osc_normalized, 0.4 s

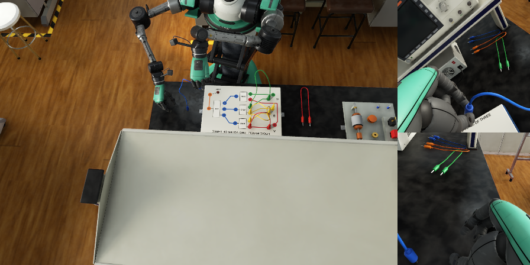R 625 -144 62, 4 53 -85, 100 -8 0, 19, tips 15 23 124, 15 70 125, 6 44 75, -10 40 66, -21 39 60. L 620 27 348, 1 0 -100, -96 -27 -1, 1, tips 15 -36 124, 16 -59 126, 7 -45 63, -10 -43 56, -22 -42 51. Base. Camera 1217 344 1396, -34 -21 -92, -34 94 -8

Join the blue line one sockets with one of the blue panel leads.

[-0.145, 0.218, -0.071, -0.046, -0.001, -0.001, 0.60, 0.000, 0.000, 0.000, 0.000, 0.000, 0.000, 0.000, 0.000, 0.000, 0.000, 0.000, 0.000, 0.000, 0.000, 0.000, 0.000, 0.000, 0.000, 0.000, 0.000, 0.000, 1.00, 0.000, 0.000, 0.000, 0.000, 0.000, 0.000, 0.000, 0.000, 0.000, 0.000, 0.000, 0.000, 0.000, 0.000, 0.000, 0.000, 0.000, 0.000]
